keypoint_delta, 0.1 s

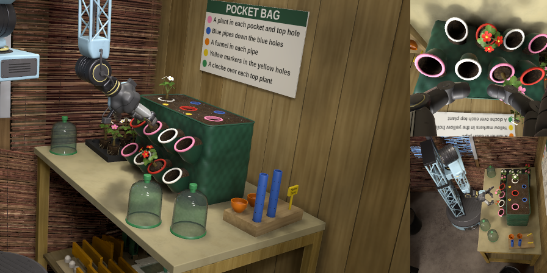R -152 414 1610, 55 63 55, -71 1 70, 26, tips 0 -26 158, 30 122 159, 0 24 160, -30 122 159. Camera 682, 3 27 96, 99 -11 0

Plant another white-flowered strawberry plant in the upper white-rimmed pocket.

R514455534495517478496513490t500499500i500503497m500500500r500503497
